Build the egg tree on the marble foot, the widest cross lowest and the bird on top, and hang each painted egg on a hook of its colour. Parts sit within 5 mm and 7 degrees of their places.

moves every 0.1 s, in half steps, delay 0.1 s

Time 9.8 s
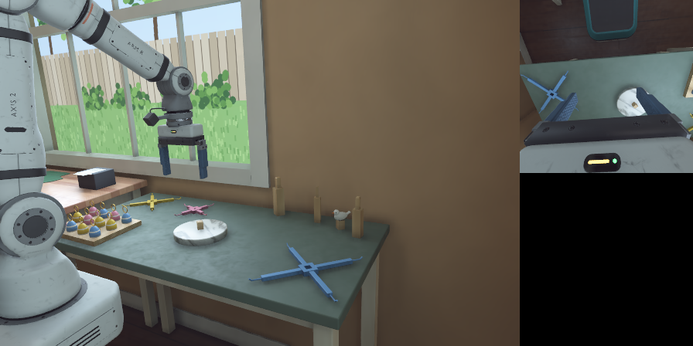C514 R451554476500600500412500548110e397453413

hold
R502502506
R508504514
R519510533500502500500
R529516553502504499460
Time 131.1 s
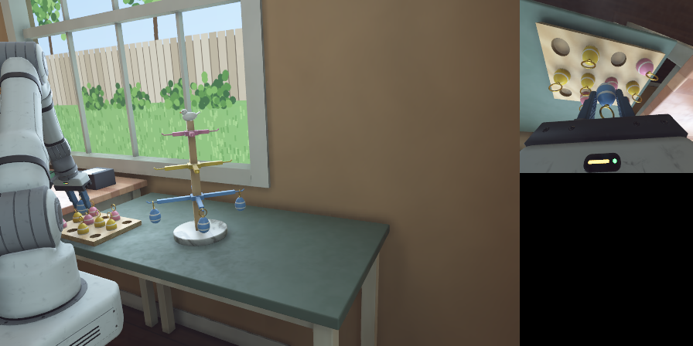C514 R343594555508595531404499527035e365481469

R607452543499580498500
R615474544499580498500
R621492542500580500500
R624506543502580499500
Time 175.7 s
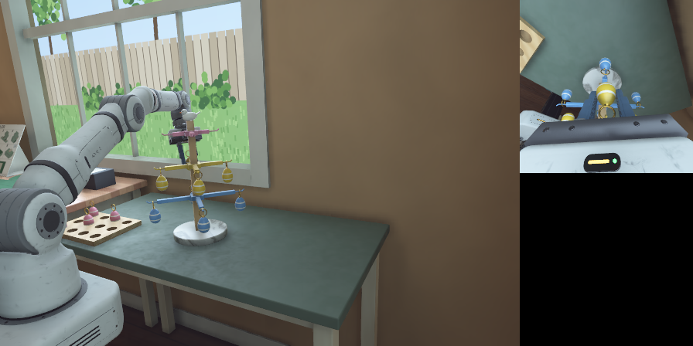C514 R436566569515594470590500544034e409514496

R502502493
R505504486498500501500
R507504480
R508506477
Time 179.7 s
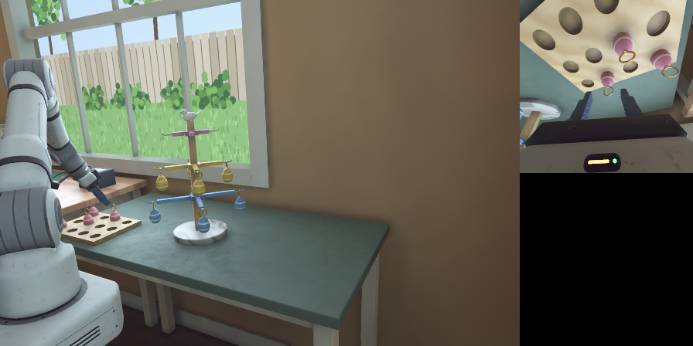C514 R356596564537588530436500577052e363489477

R497502500500498500500
hold
hold
hold
R504506502501500502500
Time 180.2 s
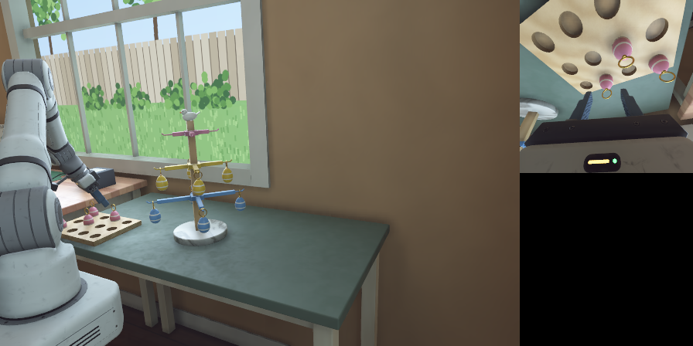C514 R355597564536588531435500576052e362489477

R509518506
R517536513
R520550517
R521554519
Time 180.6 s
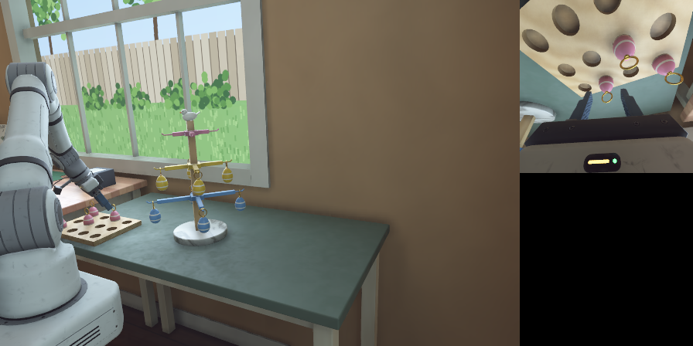C514 R358602566536588531435500576052e362491479

R520550517
R517536513
R510524507
hold
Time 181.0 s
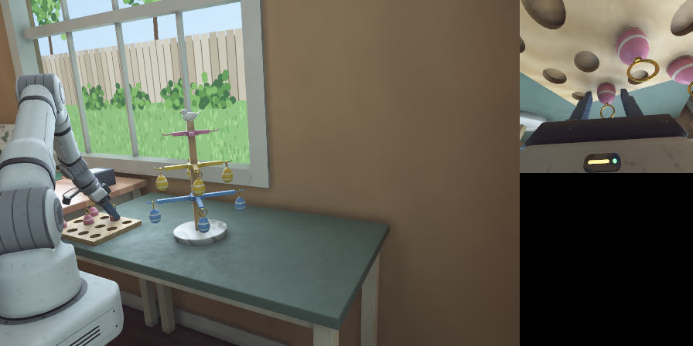C514 R361611569536588531435500576052e363498484

hold
hold
R500500500498500501478
hold
R500500500500500500500
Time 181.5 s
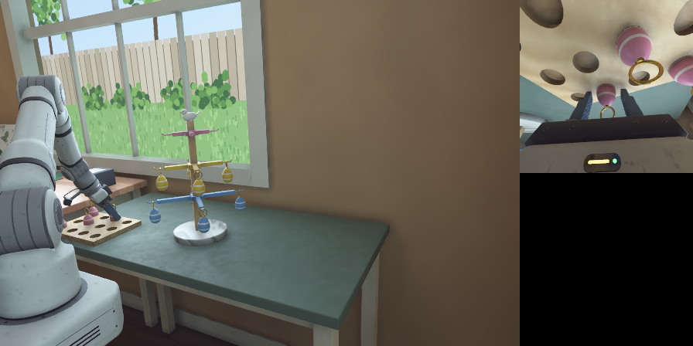C514 R362612569535588531435500576052e364499485

hold
R500498500
hold
hold
R500500500500500500495
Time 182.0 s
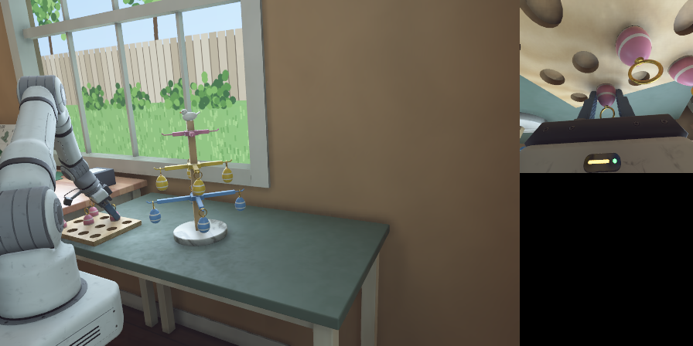C514 R362612569535588531435500576034e364499485

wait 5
R500488500
R502476499
R504462495500502500500
R508454491500506500500
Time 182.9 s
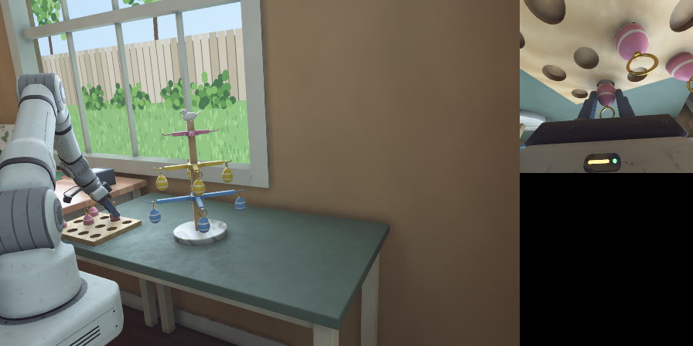C514 R362609569535588531435500576034e364498484

R521440482498512501500
R536428468497518500500
R549414456498524501500
R555408450498528501500
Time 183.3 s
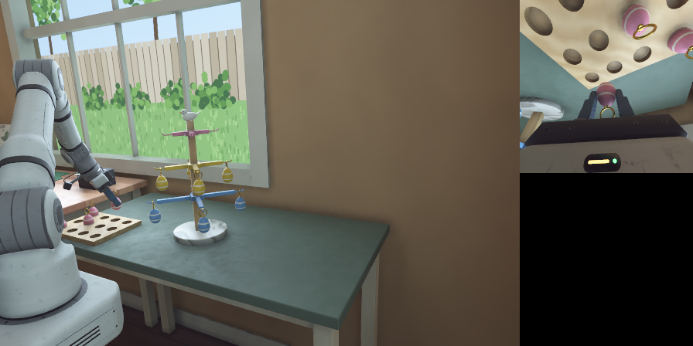C514 R367596564538589527443500582034e367490479

R561406445498532501500
R564406445499534498500
R566408444499534496500
R567408443499534496500
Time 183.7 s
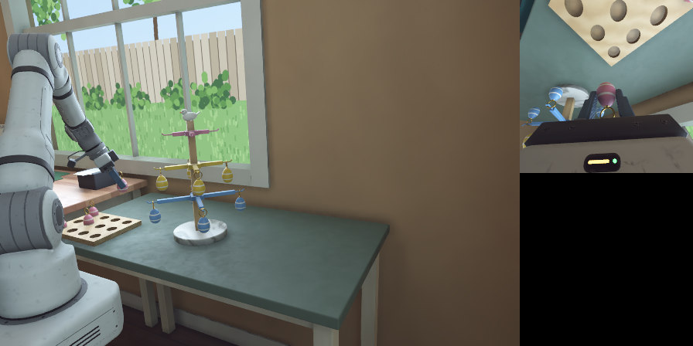C514 R380576553542589517463500593034e374477468

R570408443500534497500
R571408445499532498500
R574414445499530498500
R576418448500528500500
